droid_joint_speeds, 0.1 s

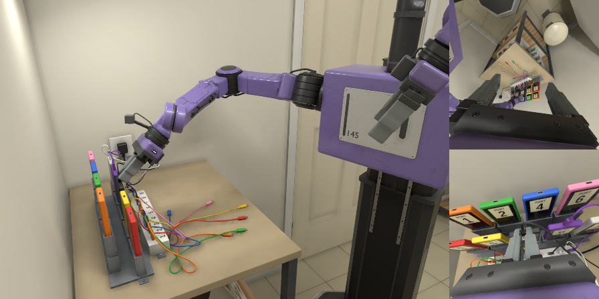R joints 107 80 65 106 -113 -59 -106, 601 -459 950, 70 -21 -68, -29 -96 0, 11. L joints 152 61 67 129 -22 -81 18, 346 100 1158, 17 -48 -86, 94 34 0, 94. Torso joints 712. Base. Camera 926 333 1343, -61 -70 -37, -74 67 -3

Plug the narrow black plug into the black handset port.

[0.01, 0.02, 0.00, 0.04, -0.01, -0.02, 0.02, 1.00, 0.02, 0.03, 0.00, 0.03, 0.01, -0.01, 0.01, 0.00, 0.001, 0.000, 0.000, 0.00]
